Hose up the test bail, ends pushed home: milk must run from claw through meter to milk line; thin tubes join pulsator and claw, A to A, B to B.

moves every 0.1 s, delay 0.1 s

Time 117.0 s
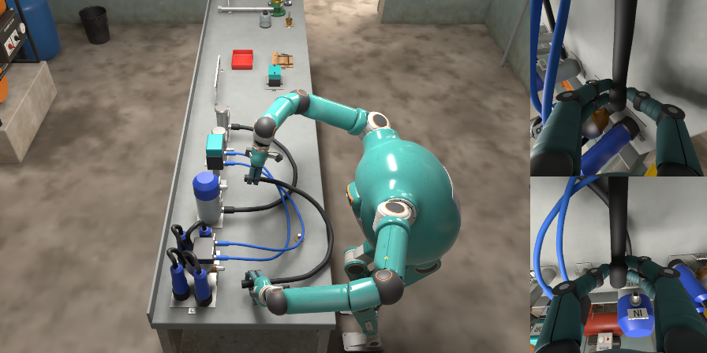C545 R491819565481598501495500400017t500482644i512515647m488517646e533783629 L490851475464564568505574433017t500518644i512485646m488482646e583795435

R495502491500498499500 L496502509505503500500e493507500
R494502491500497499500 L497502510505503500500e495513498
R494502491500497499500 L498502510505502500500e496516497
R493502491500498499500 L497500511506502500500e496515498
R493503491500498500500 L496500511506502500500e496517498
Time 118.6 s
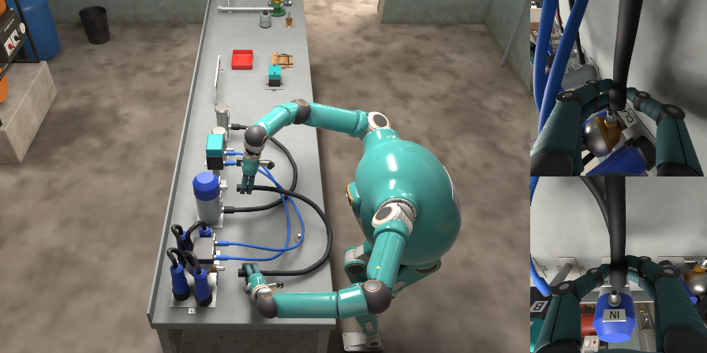C545 R484821556482598499504500400017t500482644i512515647m488517646e533785618 L487852485470551581500585447017t500518644i512485646m488482646e578806435

R492501503500500501500 L492496505500501499500
R487502504500500503500 L486495507
R485503505500499505500 L482495507501501499500
R487503504500500507500e498501504 L482496505e483517506
R491503501499500508500e500497508 L483498502e486520506
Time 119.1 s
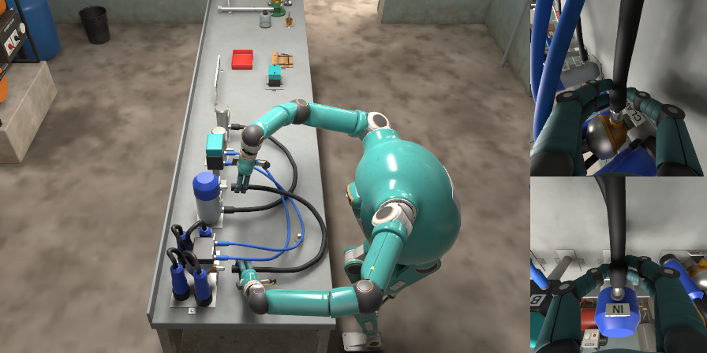C545 R479822558477597499505500400017t500482644i512515647m488517646e533786618 L481850488472550582499585447017t500518644i512485646m488482646e572809437

R492501499499500506500e500498505 L486500500
R492498500500500503500 L488498499
R492504501 L492503501
R493501500 L494499500500500500500e496506502
L497499500
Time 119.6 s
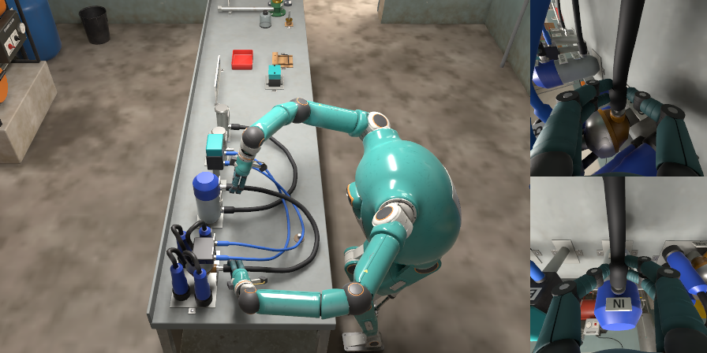C545 R474823558470595499505500400017t500482644i512515647m488517646e533785620 L475850488472550582499585447017t500518644i512485646m488482646e566815439

R499499500
hold
hold
hold
hold
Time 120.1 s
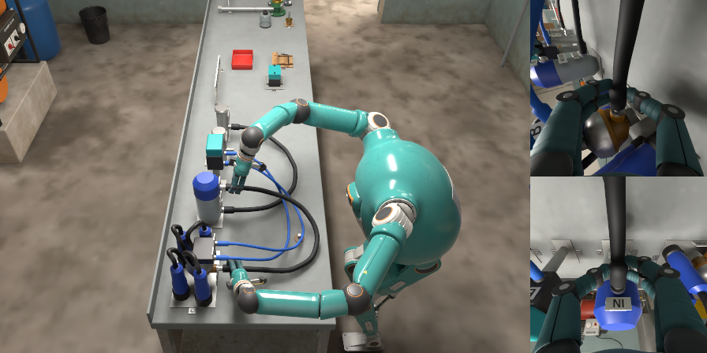C545 R474823558470595499505501400017t500482644i512515647m488517646e533785619 L474850488472550582499585447017t500518644i512485646m488482646e565817440

R495500500 L495499500
R491500500 L490499501
R488501500 L488499501e490508506
R487502500 L487499502e489509507
R487502500 L487499502
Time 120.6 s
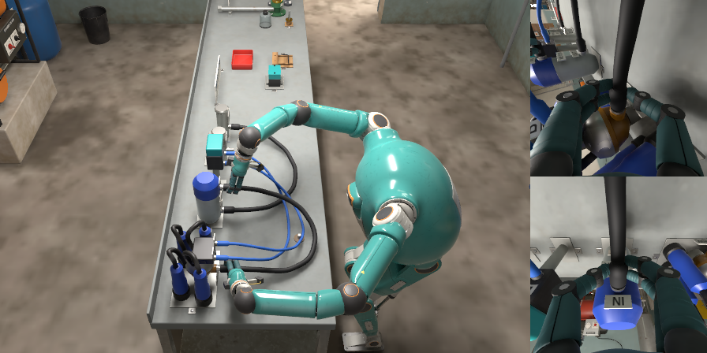C545 R472823558470595499505501400017t500481644i512515647m488517646e533786617 L472850488472551582499585447017t500518644i512485646m488482646e563819441

R486503500 L486500501
R486504500499500501500 L486500502
R487504500 L487499502
hold
hold
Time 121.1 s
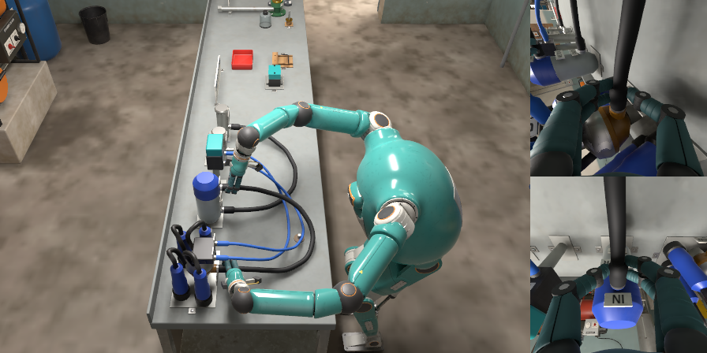C545 R471822558470595499506500400017t500481644i512515647m488517646e533786615 L471850488473551582499585447017t500518644i512486646m488482646e560821443

hold
R492503500 L493499501
R497501500 L498500501
R501500500 L501500501e508503495
R503500501 L503499501e507504496
R503499501 L503499502e504502498
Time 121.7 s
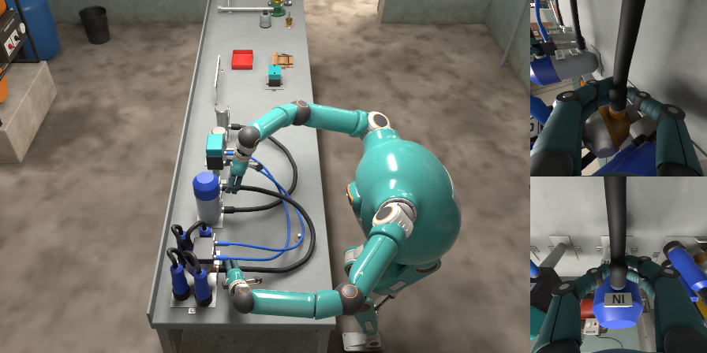C545 R471822558469595498505500400017t500481644i512515647m488517646e532786617 L471851488472550582499585447017t500518644i512485646m488482646e562821442

Le501501500
hold
hold
R501499501 L501499500500500500500
hold
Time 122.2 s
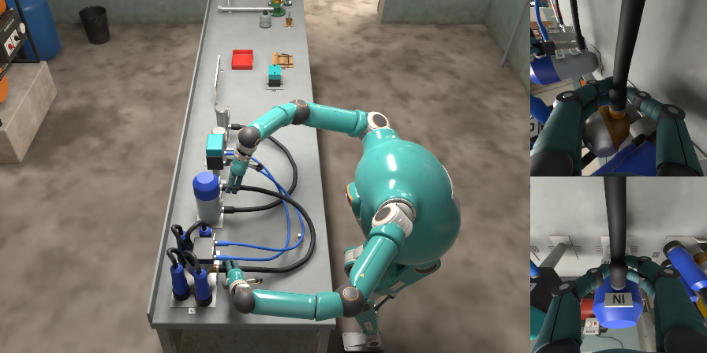C545 R471822558469595498505500400017t500482644i512515647m488517647e532786618 L471850488471550581499585447017t500518644i512486646m488482646e563821441

hold
hold
R501499500 L501499500
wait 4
Rt500530484i500477488m500474488 L501499500500500500500t500471485i500523489m500523490
Rt500515494i500491495m500489495 Lt500486494i500509496m500510496
Rt500497500i500506499m500504499 Lt500504500i500493500m500496500
Rt500491501i500511500m500509500 Lt500509502i500489501m500492501
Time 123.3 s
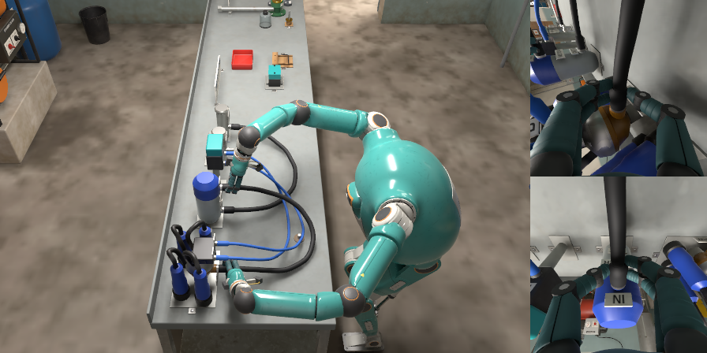C545 R471822558469595498506500400018t500481644i512515646m488517647e533786617 L471850488471550581499585447018t500518644i512485646m488482646e563822441

R501500500t500490501i500511500m500509500 Lt500510502i500488501m500491501
Rt500492502 Lt500508501i500492500
Rt500497500i500503500m500503500 L500501500t500503500i500497500m500497500
Rt500501500 Lt500499500
Rt500501500m500499500 Lm500501500
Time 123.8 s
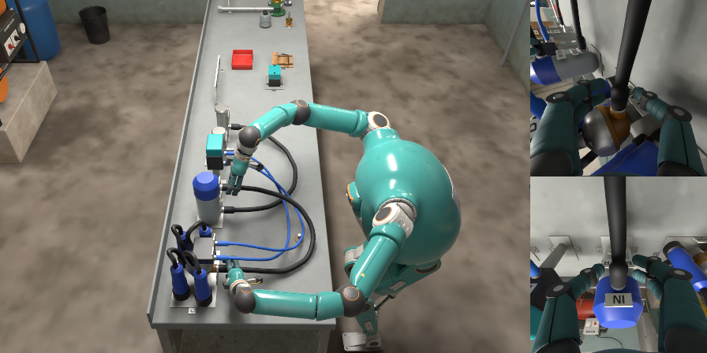C545 R472822558469595498505500400038t500472646i512527646m488527646e533786618 L471850488471550581499585447039t500529646i512473647m488473647e563822441

Rt500501500
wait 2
R503495500 L502499495
R507490499501500500500 L506496489499501499500
R512482499503500501500 L511491476497500499500
R515476499506500501500 L514488466494500500500
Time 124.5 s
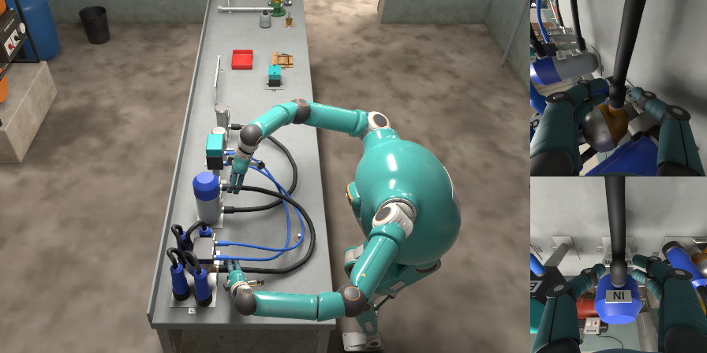C545 R473820558469595499505501400036t500473645i512527646m488526646e533785618 L473849485472551581499584446036t500527646i512474647m488474647e563821441

R519473500508500502500 L517486466489499501500
R522475500509500503500 L519484472486498502500
R524477500506500504500 L521482478485498502500
R526478500501499505500 L522482481485498502500
R527480501496499505500e505485522 L525480481486497503500
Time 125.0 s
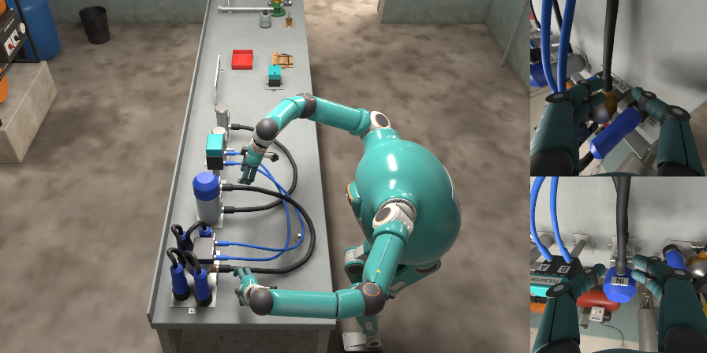C545 R485806558464593510505513401036t500473645i512527646m488526646e537776615 L483841469468567567499570429036t500527646i512474647m488474647e574810436

R527482502493500505500 L528478482488496504500
R522485502492500504500 L526480485492497504500
R516489501493500502500 L521484488495498504500
R509494500495500501500 L513490492
R505497500497500501500 L508494495500499501500
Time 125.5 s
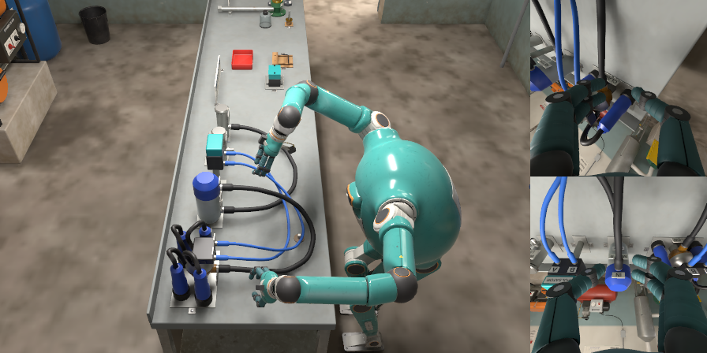C545 R496798558456590500505502400036t500473645i512527646m488526646e539771626 L495831460459575553499557418036t500527646i512474647m488474647e592791435

R502499500 L504498497
R501499500
hold
hold
hold
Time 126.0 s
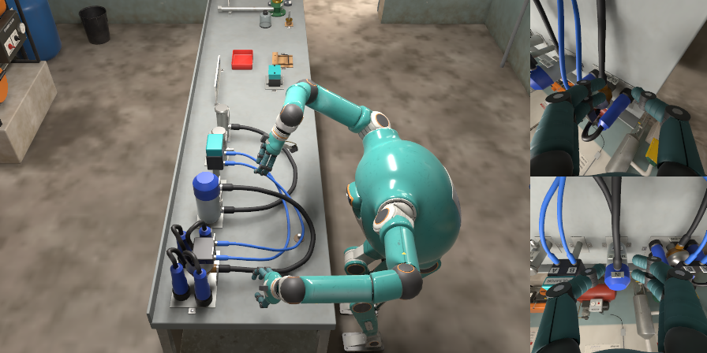C545 R497797558456590498505500400036t500473645i512527646m488526646e539770628 L496830459459574553499557418036t500527646i512474647m488474647e595788435

hold
hold
hold
hold
hold
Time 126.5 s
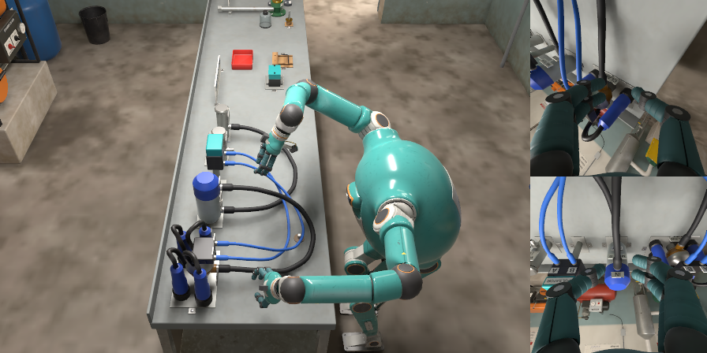C545 R497797558456590498505500400036t500473645i512527646m488526646e539770628 L496830459459574553499557418036t500527646i512474647m488474647e595788435

done
